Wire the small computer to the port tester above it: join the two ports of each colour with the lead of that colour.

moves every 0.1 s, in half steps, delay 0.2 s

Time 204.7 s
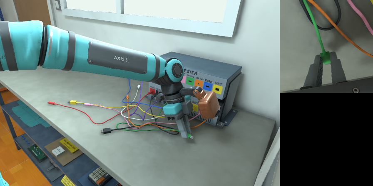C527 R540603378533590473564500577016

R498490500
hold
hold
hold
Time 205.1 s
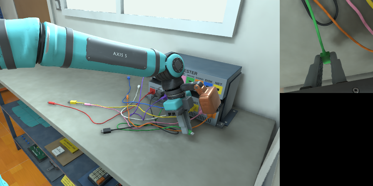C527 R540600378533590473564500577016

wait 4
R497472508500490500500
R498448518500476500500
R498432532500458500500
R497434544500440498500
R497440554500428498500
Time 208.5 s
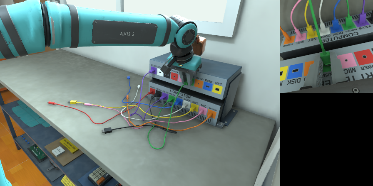C527 R546573419530589535424500565016

hold
hold
hold
hold
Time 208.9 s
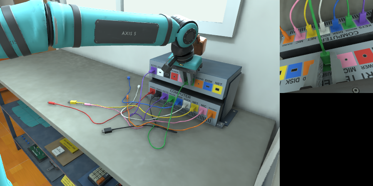C527 R546573420530589534424500565016

R503496504
R507496509
R510496513
R512496516
hold
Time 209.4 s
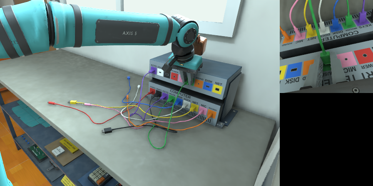C527 R546573420529590534424500565016

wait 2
R501496504
R500496502
R498496500
R496496498
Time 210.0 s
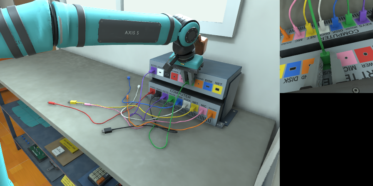C527 R547573421529590534424500565016

hold
hold
R496496498502500498510
R496496500500500500509
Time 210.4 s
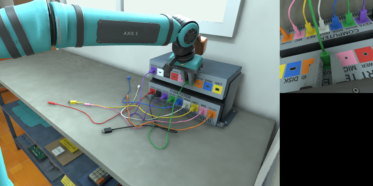C527 R547573421530589535424500565016

hold
hold
R494494497500498500500
R483472492500494500500
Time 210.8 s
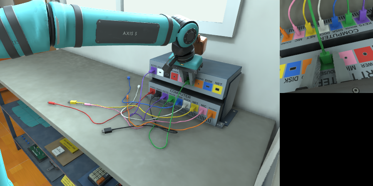C527 R547573421530589535424500565025

R461448487500488500500
R421438488500470500500
R380446493500452500500
R346470505500434500500
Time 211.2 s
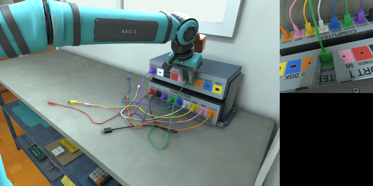C527 R544568420528589536422500562025

R329492515500422500500
R322510522498416502500
R321518526498414502500
R321522528498414502500
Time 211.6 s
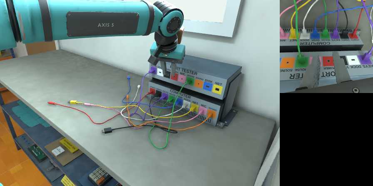C527 R519563420514589543405501530025

R321526530498416502500
R321528532498416502500
R322530534498416502500
R326534537498416502500
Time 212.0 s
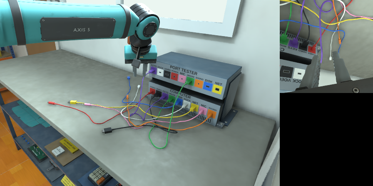C527 R490567425493590543402501482025

R330540537498418502500
R336548542500418502500
R339556544500418502500
R345564547500416502500
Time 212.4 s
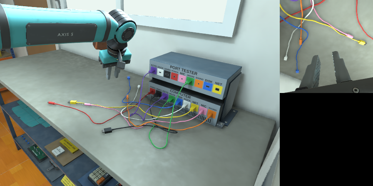C527 R462573430475591534420501440025

R349572550498418502500
R359578549498422502500
R371582546498428502500
R399578536500442502500
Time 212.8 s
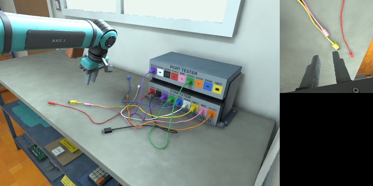C527 R437584438463591519456500410025

R426572525500460502500
R458548513500478502500
hold
hold
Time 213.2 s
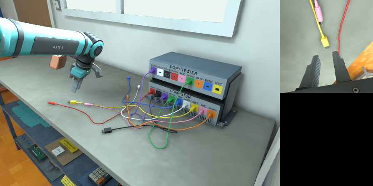C527 R421597444458591506486500401025

R498500498
hold
hold
hold
hold
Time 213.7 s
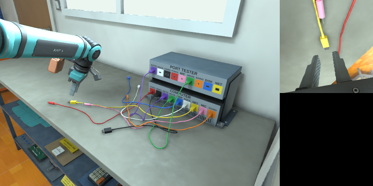C527 R420599444458591504488499401025

R500498498
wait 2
R496520498
R492542497
R492558497
R496558498
R498548498
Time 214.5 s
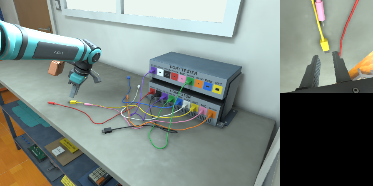C527 R419604444458591504488499401025

R498534498
R498520498
hold
hold
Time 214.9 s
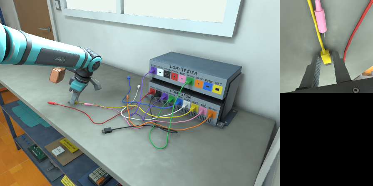C527 R419611444458590504488499401025

hold
R500498498502500500475
hold
hold
hold
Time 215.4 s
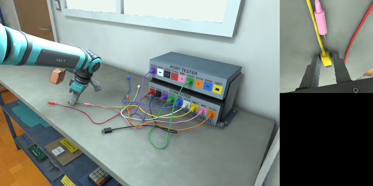C527 R419612444458590505488500401014

R500492498
R500484498
R498470498
R498454500
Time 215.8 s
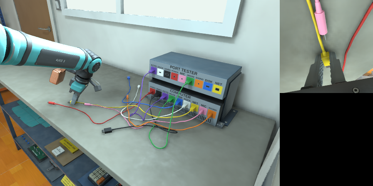C527 R419611444458590505488500401014

R498446500
R500444498
R500456498
R500472498
